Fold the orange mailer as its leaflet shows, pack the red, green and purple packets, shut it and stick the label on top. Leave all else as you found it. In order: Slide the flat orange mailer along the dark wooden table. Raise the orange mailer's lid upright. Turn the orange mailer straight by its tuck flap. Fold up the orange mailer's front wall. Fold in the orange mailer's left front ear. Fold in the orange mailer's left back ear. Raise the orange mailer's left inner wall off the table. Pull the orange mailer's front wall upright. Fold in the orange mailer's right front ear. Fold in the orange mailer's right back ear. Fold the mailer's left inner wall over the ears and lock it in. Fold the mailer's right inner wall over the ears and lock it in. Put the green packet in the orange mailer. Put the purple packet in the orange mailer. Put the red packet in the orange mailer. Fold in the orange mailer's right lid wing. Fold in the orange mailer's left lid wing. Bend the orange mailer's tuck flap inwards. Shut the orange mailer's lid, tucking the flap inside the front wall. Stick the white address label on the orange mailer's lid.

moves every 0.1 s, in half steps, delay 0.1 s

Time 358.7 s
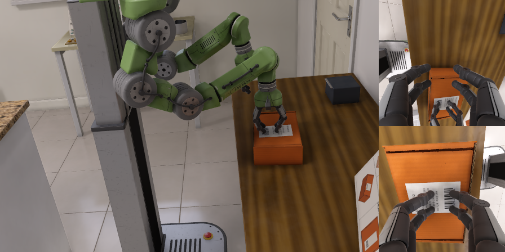C529 R551691573504600500401504513025t519479646i518520646m482520646r482479646e480641540 L545674623524597497597476496044t518530647i518470646m482470646r482529646e460646631

R518498497t500498501i500503501m500503501r500497501
R517504499
R510510499
R504514498500500500500i500506502
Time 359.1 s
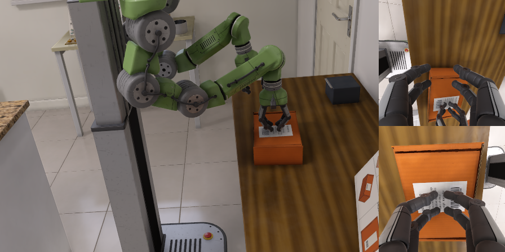C529 R555691573503600500401503513021t519481646i518517645m482517646r482482646e484641541 L545674623524597497597476496044t518530647i518470646m482470646r482529646e460646631

R499516497
R498516499
hold
Rt500498501i500501501m500501501r500498501
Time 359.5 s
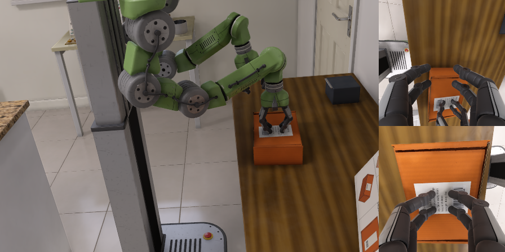C529 R555692573503600500401503513024t519480646i518520646m482520646r482480646e484641541 L544674623524597497597476496044t518530647i518470646m482470646r482529646e460646631

hold
Rt500497501r500497501
hold
hold
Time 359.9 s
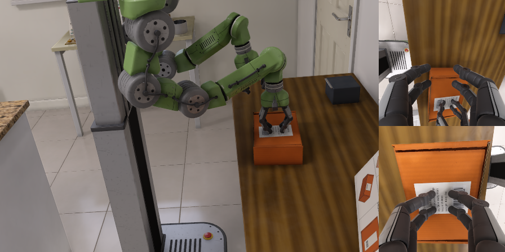C529 R555692573503600500401503513024t519480646i518520646m482520646r482480646e484641541 L544674623524597497597476496044t518530647i518470646m482470646r482529646e460646631

R500500500500500500500i500502501m500502501
Rt499496502i500502502m500502502r500496502
Rt500497501
Rt499500500m500500501r500499501
Rt500501499r500500499
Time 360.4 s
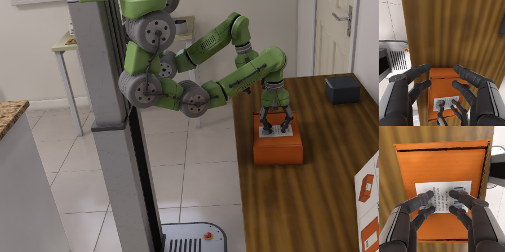C529 R555692573503600500401503513029t518477647i518522647m482522647r482478647e484641541 L545674623524597497597476496044t518530647i518470646m482470646r482529646e460646631

R498504499t500502499i500500499m500500499
R498498499r500501499
Rr500501500
hold
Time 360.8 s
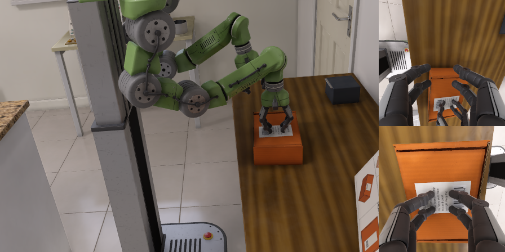C529 R555691573503600500401503513027t518479647i518522647m482521647r482478646e484641541 L545674623524597497597476496044t518530647i518470646m482470646r482529646e460646631

hold
Rt500499500i500501500m500501500r500499500
R496506500t500493500i500507500m500507500r500493500
R496514500t500490500i500509500m500509500r500490500
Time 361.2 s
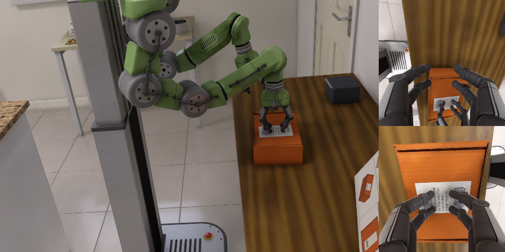C529 R555692573503600500401503513030t518477647i518523646m482523646r482477647e484641541 L545674623524597497597476496044t518530647i518470646m482470646r482529646e460646631

R497514498499500502500t500492500i500508500m500508500
R495514497t500494500i500509501m500508501r500492500
Ri500508501m500508501r500492501
Rt500496500i500508501m500509501
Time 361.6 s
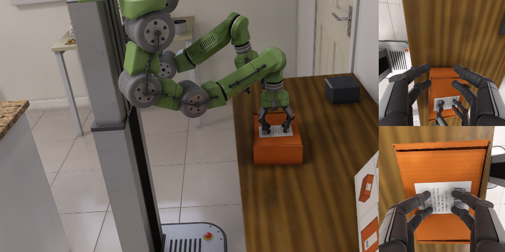C529 R555692573503600500401503513042t518470646i518528645m482527646r482471646e484641541 L544674623524597497597476496044t518530647i518470646m482470646r482529646e460646631

R495512497t501497501i500508502r500493502
R494510499i500508502m500509502
R494508499
R495504497t500499500
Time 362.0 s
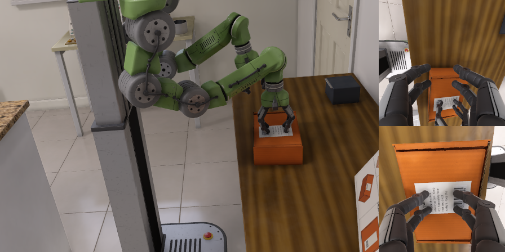C529 R555692573503600500401503513049t519467647i518531646m482533646r482469646e484641541 L544674623524597497597476496044t518530647i518470646m482470646r482529646e460646631

R497500498t500504499i500496499m500496499r500504499
R497496498t499509498i500487497m500488497r500511497
R497484498t500513497i500479495m500480495r500519495
R494468499501500503500t500498501i500503501m500501501r500497501
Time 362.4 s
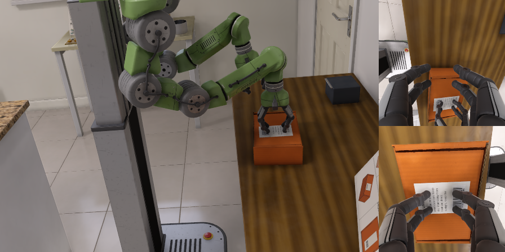C529 R555691573502600499401503513031t518475645i518522644m482523644r482478644e484641541 L545674623524597497597476496044t518530647i518470646m482470646r482529646e460646631

R489456498502502501500
R483452494500502496500
R473454479499504490500
R465458458499506486500m500502500
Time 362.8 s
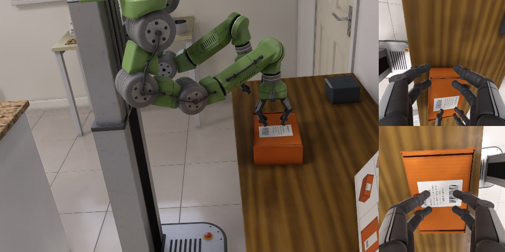C529 R552682571505600500401505514046t519469647i518531647m482530647r482470647e481638540 L545674623524597497597476496044t518530647i518470646m482470646r482529646e460646631

R456464433498506485500
R449470415498506485500
R445476406498506485500
R445480403497506486500
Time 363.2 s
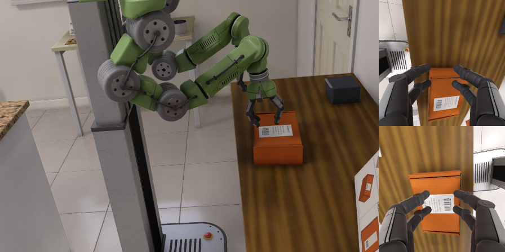C529 R543675555517599499403517519046t519469647i518531647m482531647r482469647e464639532 L545674623524597497597476496044t518530647i518470646m482470646r482529646e460646631

R445486403497504489500e412512479 Le500498500
R446490404497504489500
R461494429
R480496467
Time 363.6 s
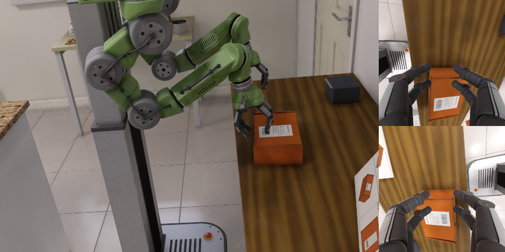C529 R533672537525597498405525521046t519469647i518531647m482531647r482469647e447640529 L544674623524597497597476496044t518530647i518470646m482470646r482529646e460646631

hold
hold
hold
hold
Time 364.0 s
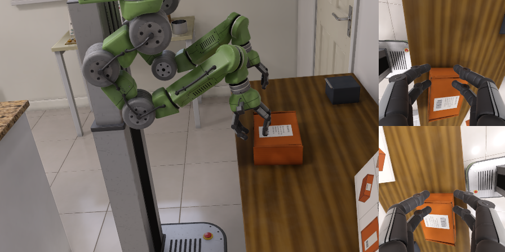C529 R533672536524597497405524521046t519469647i518531647m482531647r482469647e446640529 L545674623524597497597476496044t518530647i518470646m482470646r482529646e460646631

R500500500
R501502498
hold
hold
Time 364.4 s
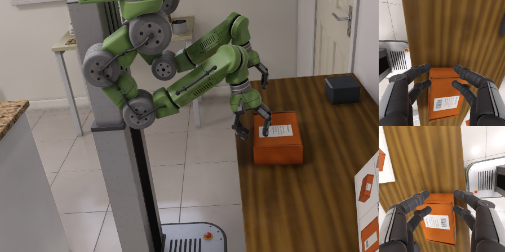C529 R533673536524597497405524521046t519469647i518531647m482531647r482469647e447640529 L544674623524597497597476496044t518530647i518470646m482470646r482529646e460646631

hold
hold
hold
hold
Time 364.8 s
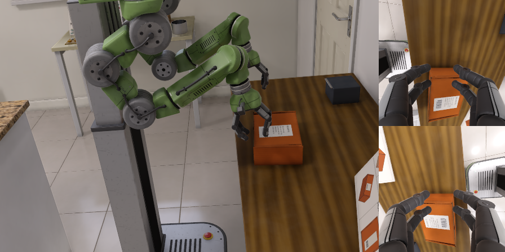C529 R533673536524597497405524521046t519469647i518531647m482531647r482469647e447640529 L544674623524597497597476496044t518530647i518470646m482470646r482529646e460646631

hold
hold
hold
hold
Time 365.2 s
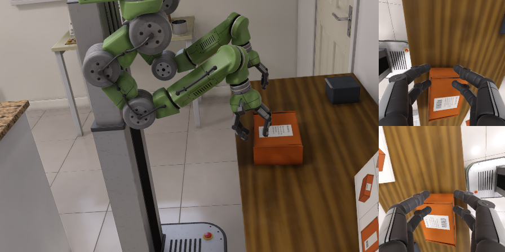C529 R533673536524597497405524521046t519469647i518531647m482531647r482469647e447640529 L544674623524597497597476496044t518530647i518470646m482470646r482529646e460646631

done
